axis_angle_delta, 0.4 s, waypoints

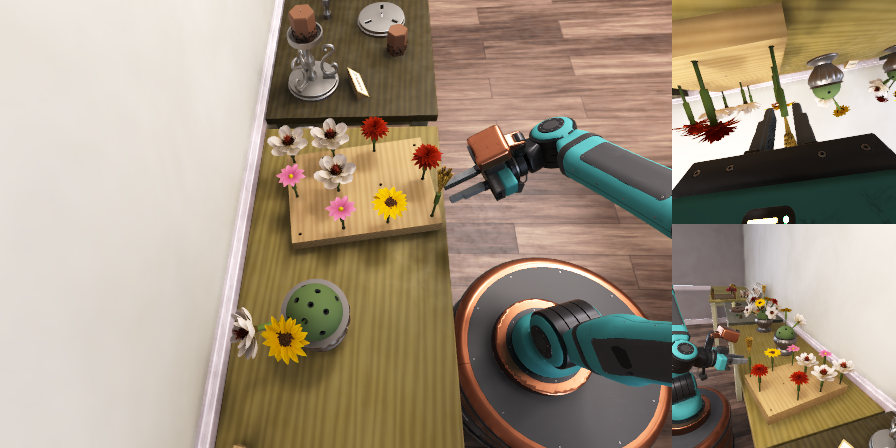R 400 -191 135, 82 46 -34, -49 87 0, 24. Base. Camera 484 285 888, 18 -42 -89, -97 -22 -9

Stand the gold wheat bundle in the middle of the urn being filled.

position: 0.1 0.0 -0.1; rotation: 0.62 0.71 0.34 0.3
base: 0.0 0.0 0.0
